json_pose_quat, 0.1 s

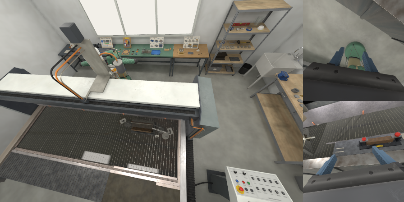R 580 -251 369, 83 -13 -54, -16 -99 0, 109. L 535 173 250, 0 -1 -100, -1 -100 1, 56. Base. Camera 2535 936 1934, -50 -2 -86, 12 99 -9
{"right": {"position": [0.580, -0.251, 0.369], "rotation": [0.038, 0.874, -0.069, 0.479], "gripper": 0.109}, "left": {"position": [0.535, 0.173, 0.250], "rotation": [0.003, 1.000, -0.004, 0.001], "gripper": 0.056}, "base": [0.000, 0.000, 0.000]}

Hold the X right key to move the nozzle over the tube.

{"right": {"position": [0.579, -0.253, 0.369]}, "left": {"position": [0.535, 0.171, 0.250]}, "base": [0.009, 0.063, -0.045]}
